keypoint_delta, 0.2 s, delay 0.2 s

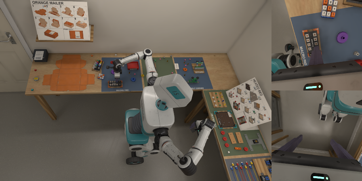R 567 1330 416, 0 100 0, -9 0 100, 128. L -34 1542 1022, 1 100 0, -9 0 100, 0. Base. Camera 2394, 8 86 51, 100 -10 0

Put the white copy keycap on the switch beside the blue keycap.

R500500500 L499476505501499527500500473 B500500500
